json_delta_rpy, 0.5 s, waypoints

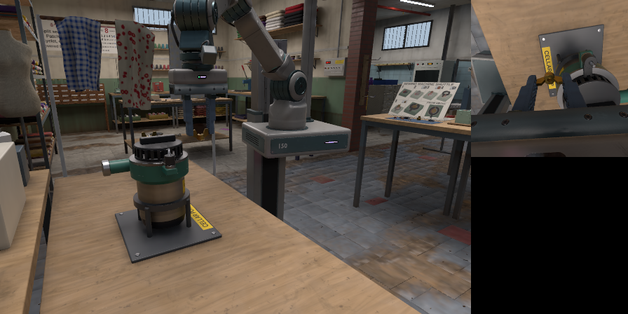R 492 -412 249, -1 0 -100, 16 -99 0, 35. Base. Camera 1102 -508 355, -93 26 -27, 28 96 -1

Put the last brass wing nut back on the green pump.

{"arm": {"position": {"x": 17.5, "y": -67.6, "z": 14.6}, "rotation": {"roll": -0.3, "pitch": 0.3, "yaw": 3.2}, "grip": 0.00}}
